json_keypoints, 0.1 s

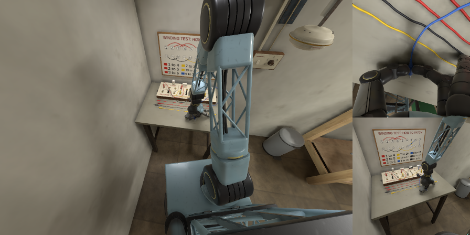R 557 -18 0, 2 -8 -100, 20 -98 8, 4, tips 0 -16 153, 30 117 164, 0 11 157, -30 118 163. Base. Camera 12 195 787, 58 -7 -81, -12 -99 0
{"arm": {"points": [554.7, -9.1, 119.7, 555.1, -6.7, -0.9, 559.8, -29.8, 1.0], "thumb": [0.0, -15.9, 153.5], "index": [30.3, 116.6, 163.9], "middle": [0.0, 11.0, 157.1], "ring": [-30.3, 117.8, 163.0]}, "base": [0.0, 0.0, 0.000]}

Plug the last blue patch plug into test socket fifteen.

{"arm": {"points": [554.5, -10.1, 114.9, 555.4, -10.4, -5.5, 559.4, -29.9, -3.8], "thumb": [0.0, -5.2, 150.4], "index": [30.3, 108.6, 169.9], "middle": [0.0, -6.3, 146.4], "ring": [-30.3, 109.8, 169.0]}}
